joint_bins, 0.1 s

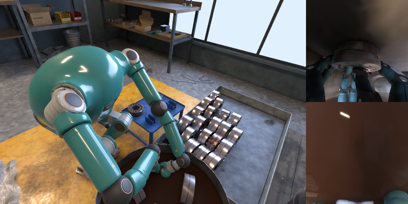R joints 97 47 -90 104 53 -68 -93, 442 -82 223, 0 1 -100, -100 -4 0, 0, tips 0 -8 144, 12 9 146, -12 8 146. L joints 101 6 -79 21 -69 81 -38, 438 -86 211, -65 -28 -71, 41 -91 -1, 92, tips 0 54 145, 12 -56 147, -12 -54 147. Torso joints 68. Base. Camera 575 -547 1114, -24 76 -60, 94 34 5

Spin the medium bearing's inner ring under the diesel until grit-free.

122 128 136 128 125 124 158 51 128 127 128 128 128 128 128 128 128 128 128 128 128 128 128 128 156 128 128 128 128 128 128 128 128 128 128 128 128 128
